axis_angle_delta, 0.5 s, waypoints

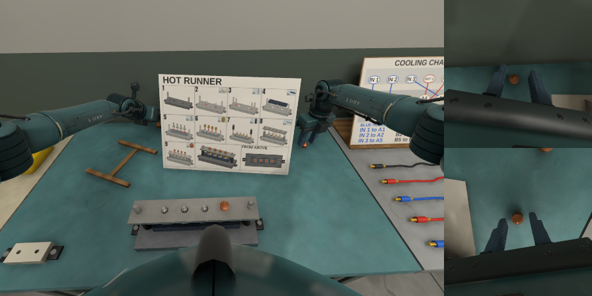R 609 -334 27, 0 0 -100, 27 -96 0, 39. L 744 247 53, 68 -18 -71, -25 -97 0, 39. Base. Camera 110 -3 508, 70 -2 -71, -3 -100 0

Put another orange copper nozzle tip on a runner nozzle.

right position: 0.0 0.1 -1.2; rotation: -0.07 -0.99 0.09 0.1; gripper: 0.0
left position: 0.0 0.0 0.0
base: 0.0 0.0 0.0
